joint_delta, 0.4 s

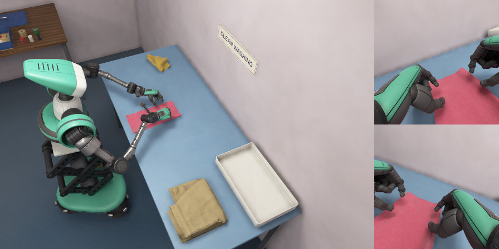R joints 39 30 -37 105 20 -51 50, 617 -61 858, 30 41 -86, 94 1 33, 17, tips 15 24 124, 15 69 126, 6 44 74, -10 40 66, -22 39 59. L joints 67 45 -73 105 18 -44 83, 618 56 858, 32 -40 -86, -94 0 -34, 17, tips 15 -24 125, 15 -69 125, 6 -44 74, -10 -40 66, -22 -39 59. Torso joints 206. Base. Camera 180 -1276 2320, 28 57 -77, 91 -42 2

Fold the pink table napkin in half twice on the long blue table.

R501499499497500500500501t500500500i500500500m500500500l500500500 L498500500497499504501501t500500500i500500500m500500500r500500500l500500500 B416499500
